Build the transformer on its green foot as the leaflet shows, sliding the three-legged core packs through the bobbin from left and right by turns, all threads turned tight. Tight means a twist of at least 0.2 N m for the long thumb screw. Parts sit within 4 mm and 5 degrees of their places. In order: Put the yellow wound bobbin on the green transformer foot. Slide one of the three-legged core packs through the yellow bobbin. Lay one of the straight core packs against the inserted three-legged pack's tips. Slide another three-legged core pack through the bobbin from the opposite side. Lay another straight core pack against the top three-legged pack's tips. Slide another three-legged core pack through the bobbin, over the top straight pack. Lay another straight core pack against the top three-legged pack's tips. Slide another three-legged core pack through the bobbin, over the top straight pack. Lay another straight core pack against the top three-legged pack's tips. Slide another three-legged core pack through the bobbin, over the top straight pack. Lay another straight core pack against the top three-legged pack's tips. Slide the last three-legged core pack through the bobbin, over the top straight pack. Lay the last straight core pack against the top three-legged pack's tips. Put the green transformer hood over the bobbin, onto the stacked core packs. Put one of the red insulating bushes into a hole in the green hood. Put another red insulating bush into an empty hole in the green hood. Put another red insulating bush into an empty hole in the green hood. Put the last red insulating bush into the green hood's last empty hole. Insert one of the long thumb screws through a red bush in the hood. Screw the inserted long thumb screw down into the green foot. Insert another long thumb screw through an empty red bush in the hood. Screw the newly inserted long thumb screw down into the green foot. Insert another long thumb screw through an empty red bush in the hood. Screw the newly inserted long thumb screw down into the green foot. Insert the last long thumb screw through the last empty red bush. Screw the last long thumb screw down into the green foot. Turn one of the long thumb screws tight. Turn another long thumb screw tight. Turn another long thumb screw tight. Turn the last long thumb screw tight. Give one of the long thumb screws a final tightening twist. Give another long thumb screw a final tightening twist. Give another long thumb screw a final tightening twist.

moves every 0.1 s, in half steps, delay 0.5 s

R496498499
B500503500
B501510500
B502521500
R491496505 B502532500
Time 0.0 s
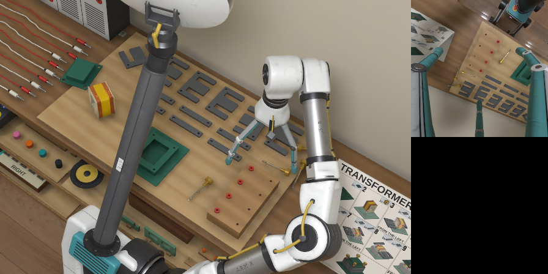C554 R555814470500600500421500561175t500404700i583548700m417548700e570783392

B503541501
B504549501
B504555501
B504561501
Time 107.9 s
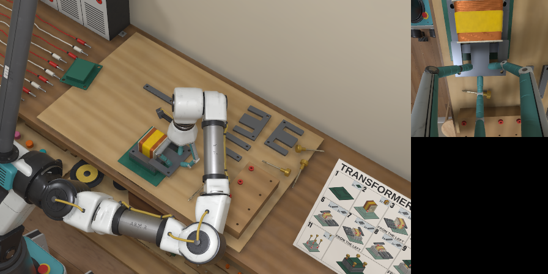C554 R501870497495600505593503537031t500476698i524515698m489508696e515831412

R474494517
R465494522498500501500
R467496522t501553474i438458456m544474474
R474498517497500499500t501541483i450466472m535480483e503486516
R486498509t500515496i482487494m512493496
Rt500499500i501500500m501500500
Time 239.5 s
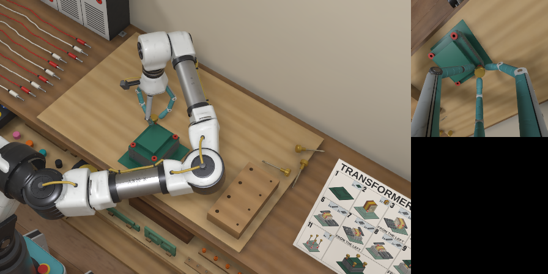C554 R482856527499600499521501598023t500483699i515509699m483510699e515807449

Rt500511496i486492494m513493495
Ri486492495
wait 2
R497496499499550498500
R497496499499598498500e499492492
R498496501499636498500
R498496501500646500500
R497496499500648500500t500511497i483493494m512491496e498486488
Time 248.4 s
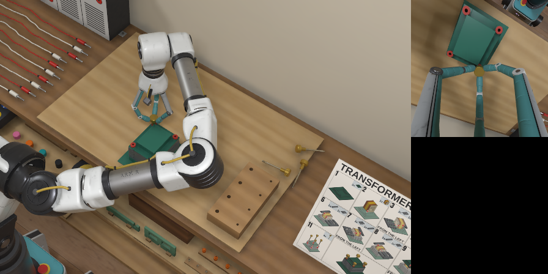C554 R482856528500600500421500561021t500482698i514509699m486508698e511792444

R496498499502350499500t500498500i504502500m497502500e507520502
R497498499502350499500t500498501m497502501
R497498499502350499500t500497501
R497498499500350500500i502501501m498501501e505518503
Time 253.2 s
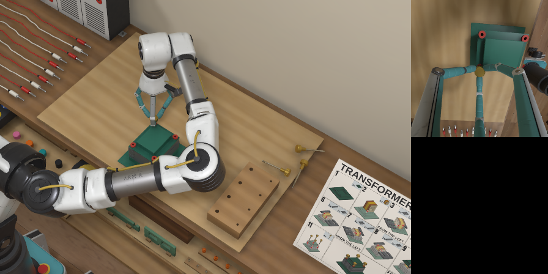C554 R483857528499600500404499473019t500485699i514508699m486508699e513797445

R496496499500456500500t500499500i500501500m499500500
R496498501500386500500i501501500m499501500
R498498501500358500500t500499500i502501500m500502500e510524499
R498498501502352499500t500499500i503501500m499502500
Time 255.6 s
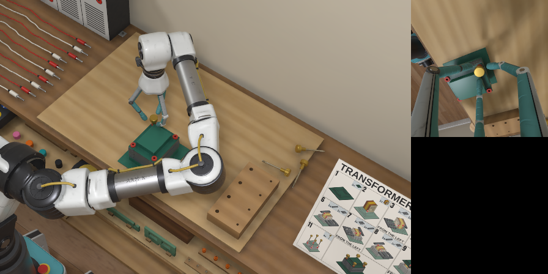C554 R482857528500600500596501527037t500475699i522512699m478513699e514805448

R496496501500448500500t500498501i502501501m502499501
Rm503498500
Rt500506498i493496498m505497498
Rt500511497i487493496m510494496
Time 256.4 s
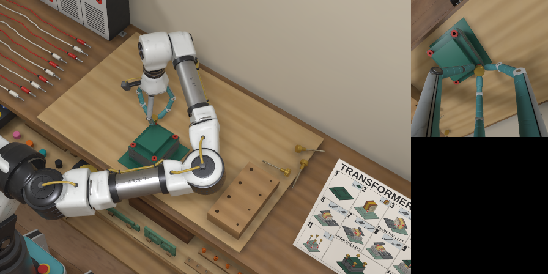C554 R483856528499600500517500598023t500481699i516509699m486508699e515807449

R496498499500632500500e498490494
R496498501500644500500
R498498501500648500500
R496498501500650500500i486493495e499490490
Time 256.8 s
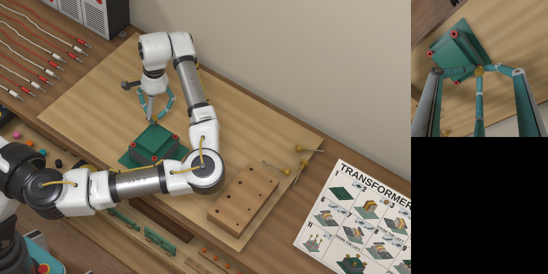C554 R482856528499600500525500597020t500483699i514508699m487508699e515807448

R496498501500650500500i485493494m514491494
R496498501500650500500t500513496i483491493m516490493
R496498501500650500500t500515495i482489492m519488492e497488492
R496496501500650500500i481489492
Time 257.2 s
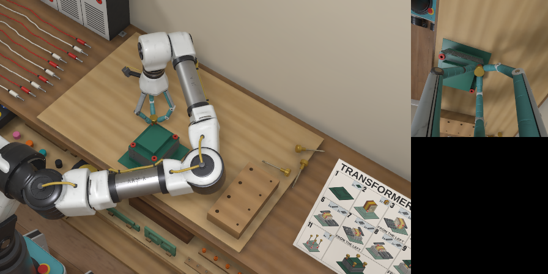C554 R483857528500600500588500548020t500483699i514508699m486508699e515805448

R496496501500650500500m520488491
R498496501500650500500e497488492
R498496501500650500500
R498496501499650498500e496482489
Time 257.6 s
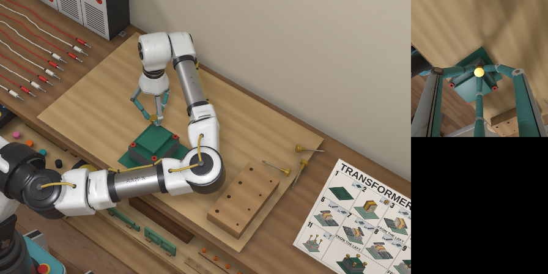C554 R482857528500600500592500461019t500483699i513509699m486508699e514803447

R498496501499650498500
R496496501500650500500
R498498501500650500500e497486492
R498498501500650500500
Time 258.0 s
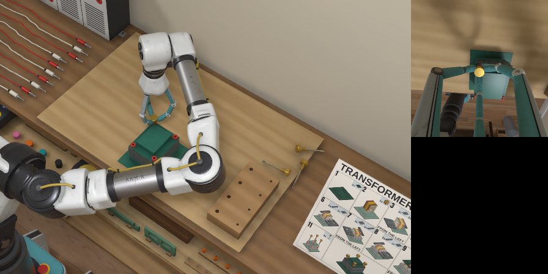C554 R482857527499600500527500404019t500484699i513509699m486508699e514800446

R498496501500650500500
R498496501500650500500e495486491
R498496501500650500500
R498496501499650498500
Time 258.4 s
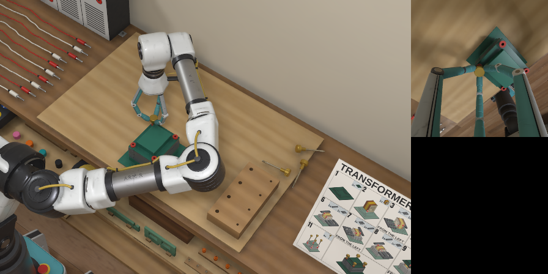C554 R482857527499600500442500419019t500484698i513509699m486508699e513798445

R498496501500650500500e493480492
R498496501500634500500t500510497i484491494m514491494
R497496499500554500500t500504499i494497498m505497498
R497498499500462500500t500499500i500501500m499500500
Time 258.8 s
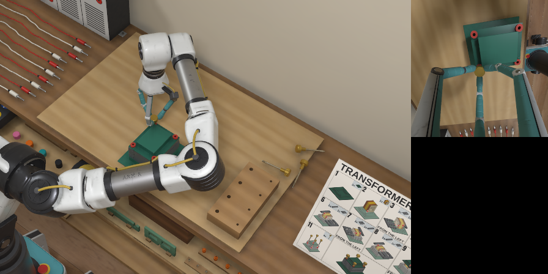C554 R482857528499600500400499495019t500484698i514509699m487508699e512794444

R498498501500394500500i501501500m499500500
R498498501500370500500t500499500i502500500m499501500e509522501
R497498499500364500500t500498500i502500500m498502500
R496498499500362500500t500494500i505502500m495503500
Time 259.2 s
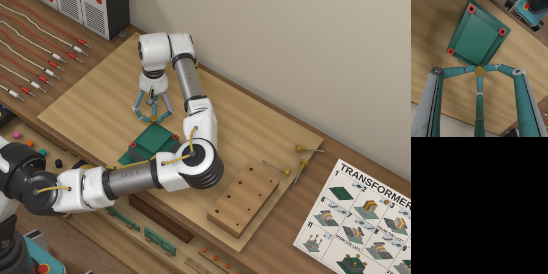C554 R482857528500600500423500564020t500483699i515509699m487509699e511791444

R496498499500362500500i505502500m494503500e504518501
R496498499502362499500t500496500
R497496499502362499500
R497496499502362499500t500499501m499500501e505518503
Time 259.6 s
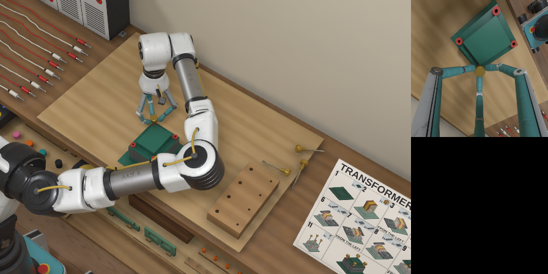C554 R483857528499600500400499501025t500482699i517511699m484510699e512794444

R497498499500362500500
R496498499500362500500
R496498499500362500500e505518503
R497498499502362499500
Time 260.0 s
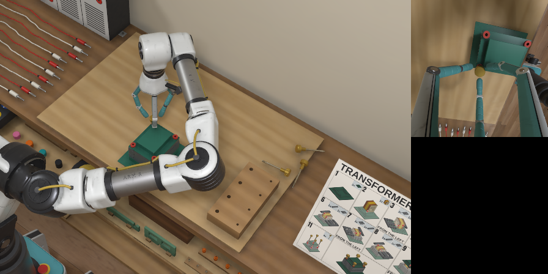C554 R482857528499600500432500427036t500476699i522513699m479513699e513797445

R497498499502362499500
R497498499502362499500t500504500i498499500m503498500e504516499
R496498499500362500500t500506500i493496500m508496500
R496498499500360500500t500506500i491495500m505497500
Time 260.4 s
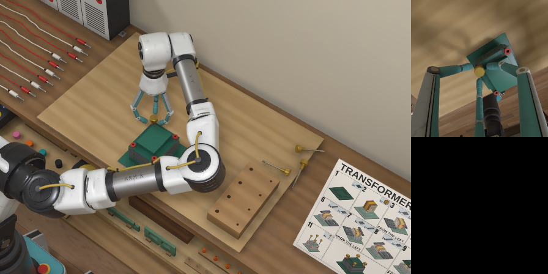C554 R482857527499600499508499400037t500475700i522513699m478512700e513800446

R496498501500360500500t500506500i496498500m505497500e503514503
R498498501500370500500t500502500
R497496499502408499500t500505498i494495497m508496497
R497496499t500511495i486491494m516492493
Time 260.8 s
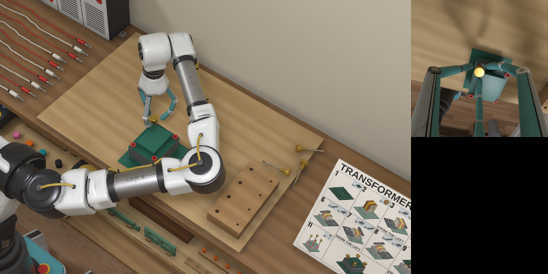C554 R482857527500600500579500438030t500479700i519511699m481511700e514802446

R497498499500484500500t500513495i483489493m519491492
Rt500510497i486492495m515494495
hold
R498496501500508500500t500510497i486492495m515494495
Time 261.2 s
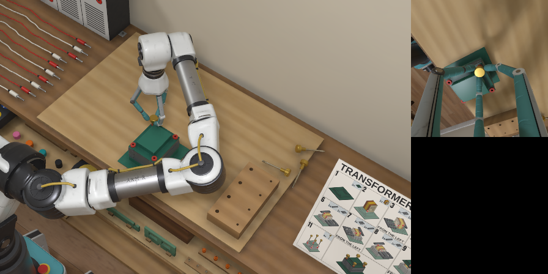C554 R482857527500600500600500509022t500483700i515509699m484508700e514804447

R498496501500546500500m516493494
R498496501500590500500t500511497i485491495m517493494
R497496499500622500500e497488492
R498496501499636498500t500512496i483491494m518491493
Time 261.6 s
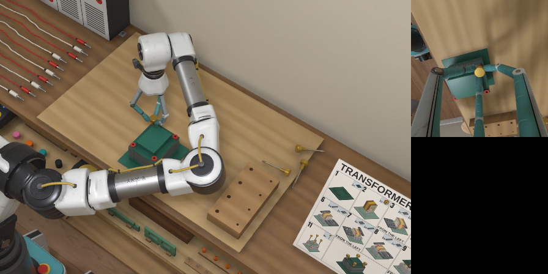C554 R482857527500600500599500516020t500484699i514509699m486507699e514805447

R498496501499638498500t500513496i481491493m519491493
R496496501500640500500t500515495i480491492m519490492e497488492
R498496501500640500500i480490492m520490492
R497496499500640500500
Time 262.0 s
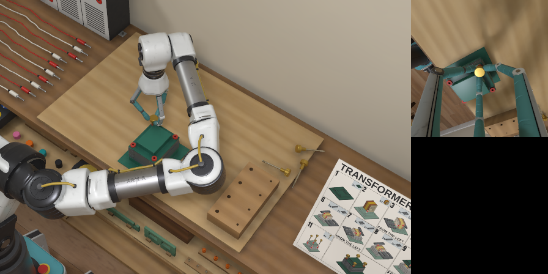C554 R482857527499600500597501474020t500484699i515508699m486508699e514804447

R497496499500640500500e497488492
R497496499500638500500
R497496499499638498500
R497496499500640500500e497486497
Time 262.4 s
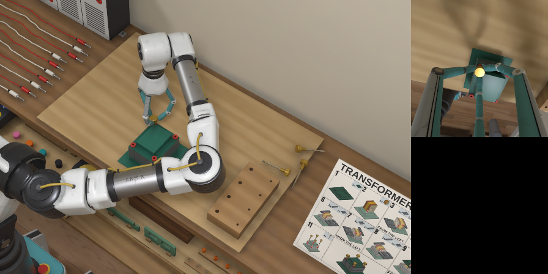C554 R482857527500600500546500411019t500484699i514509699m486508699e514801446

R497496499500640500500
R497496499500640500500
R497496499498638501500e494484494
R497496499498638501500t500514495i479490492m520489491
